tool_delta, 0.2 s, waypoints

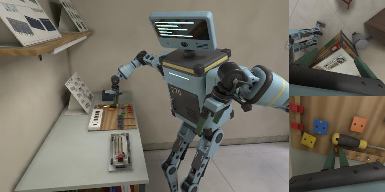R -244 672 1616, 0 100 -1, -83 0 -55, 14. L 241 352 639, -17 97 19, -74 0 -67, 110. Base. Camera 715, 1 35 94, 100 -2 0

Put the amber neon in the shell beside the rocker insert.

R500500503500500500500 L500500500 B500500500
